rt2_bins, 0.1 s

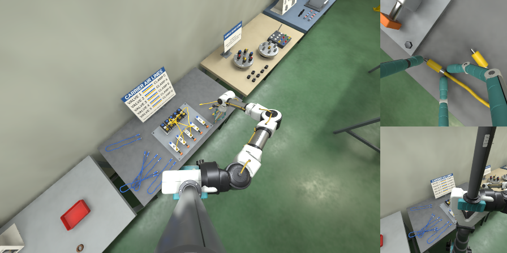R 529 -276 14, -22 16 -96, 77 -57 -27, 37, tips 0 -47 200, 12 7 199, -12 7 199. Base. Head -2 69. Camera 33 -11 1140, 36 -1 -93, -4 -100 0

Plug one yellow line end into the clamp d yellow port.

0 128 128 128 128 128 128 213 128 128 128 128 128 127 128 128 128 128 128 128 128 128
